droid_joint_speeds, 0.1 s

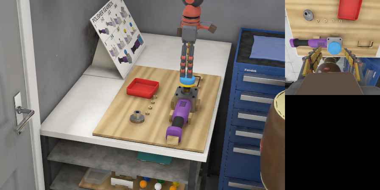R joints 10 2 25 105 1 48 -10, 507 -79 184, -1 1 -100, 0 -100 -1, 82. Torso joints 257. Base. Camera 385 1549 943, 15 -87 -48, -98 -19 2

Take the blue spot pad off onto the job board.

[0.05, 0.02, 0.02, 0.00, 0.00, -0.04, -0.05, 0.38, 0.000, 0.000, 0.000, 0.00]
